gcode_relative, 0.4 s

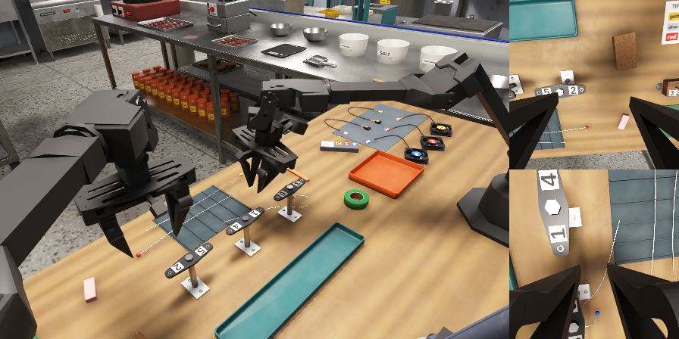R 431 -34 117, 10 11 -99, 99 4 10, 24. L 349 232 201, 2 2 -100, 5 100 2, 66. Camera -33 340 559, 65 -52 -56, -64 -76 -4

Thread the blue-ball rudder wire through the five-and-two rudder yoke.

T1 G91 G1 X28.4 Y13.2 Z-45.1 A2.2 B0.2 C-9.7 S24.5
